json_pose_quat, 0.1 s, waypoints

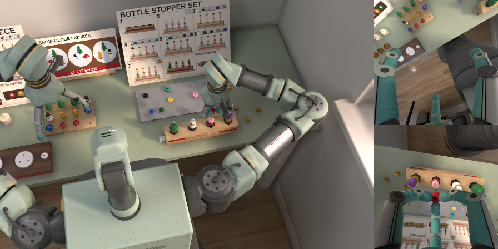R 388 -324 151, 0 -1 -100, 37 93 -1, 14, tips 0 -16 133, 13 8 133, -12 7 132. L 351 152 375, 0 0 -100, 0 -100 0, 142, tips 0 82 147, 71 -41 147, -71 -41 147. Base. Camera -248 -54 1315, 45 -13 -88, -22 -98 3
{"right": {"position": [0.388, -0.324, 0.151], "rotation": [0.000, -0.190, -0.982, 0.003], "gripper": 0.014, "thumb": [0.000, -0.016, 0.133], "index": [0.013, 0.008, 0.133], "middle": [-0.012, 0.007, 0.132]}, "left": {"position": [0.351, 0.152, 0.375], "rotation": [0.001, -1.000, 0.000, 0.001], "gripper": 0.142, "thumb": [0.000, 0.082, 0.147], "index": [0.071, -0.041, 0.147], "middle": [-0.071, -0.041, 0.147]}, "base": [0.000, 0.000, 0.000]}

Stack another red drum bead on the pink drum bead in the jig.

{"right": {"position": [0.389, -0.324, 0.128], "rotation": [0.000, -0.187, -0.982, -0.001], "gripper": 0.000, "thumb": [0.000, -0.010, 0.129], "index": [0.006, 0.002, 0.128], "middle": [-0.006, 0.004, 0.129]}, "left": {"position": [0.352, 0.153, 0.375]}}
